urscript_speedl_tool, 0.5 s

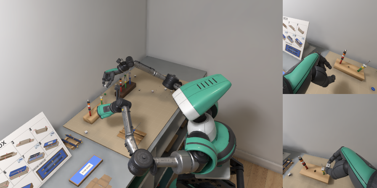R -228 901 1350, -33 77 -55, -85 1 52, 2, tips 15 35 124, 16 59 126, 7 44 64, -10 42 58, -22 41 52. L -213 930 1117, -12 76 64, 98 -3 21, 12, tips 15 -28 125, 15 -65 126, 6 -44 74, -10 -40 66, -22 -39 59. Base. Camera 1092, 0 58 81, 100 -1 0

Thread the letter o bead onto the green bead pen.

speedl(in_tool([0.025, 0.023, 0.014, 0.01, -0.01, 0.00]), a=5) # right
rq_move(255) # right
set_thumb([0.001, -0.008, 0.002]) # right
set_index([0.000, 0.007, 0.001]) # right
set_middle([0.000, 0.001, 0.001]) # right
set_ring([0.000, 0.000, 0.000]) # right
set_little([0.001, 0.000, -0.001]) # right
speedl(in_tool([0.000, 0.000, 0.000, 0.00, 0.00, 0.00]), a=5) # left
rq_move(224) # left
set_thumb([0.000, 0.000, 0.000]) # left
set_index([0.000, 0.000, 0.000]) # left
set_middle([0.000, 0.000, 0.000]) # left
set_ring([0.000, 0.000, 0.000]) # left
set_little([0.000, 0.000, 0.000]) # left
set_base([0.000, 0.000, 0.000])
